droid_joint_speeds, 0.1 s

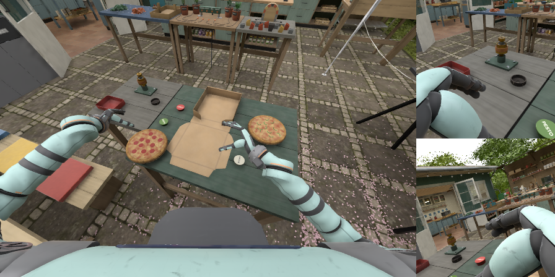R joints 2 33 -29 131 20 -27 88, 385 -52 226, 26 92 -28, 94 -17 31, 81, tips 13 -10 103, 18 89 104, 3 90 105. L joints 11 62 -13 112 46 -57 109, 514 358 182, 47 -49 -74, -76 -65 -5, 81, tips 13 10 103, 18 -89 104, 3 -89 105. Torso joints 341. Base. Camera 86 1 622, 59 0 -81, 0 -100 0

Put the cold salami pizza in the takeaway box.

[0.65, -0.49, -0.62, -0.37, -0.33, -0.54, -0.29, 0.00, 0.000, 0.000, 0.000, 0.000, 0.000, 0.000, 0.000, 0.000, 0.000, 0.85, 0.10, -0.55, -0.43, 0.99, -1.11, -0.07, 0.00, 0.000, 0.000, 0.000, 0.000, 0.000, 0.000, 0.000, 0.000, 0.000, -0.001, 0.000, 0.000, 0.00]
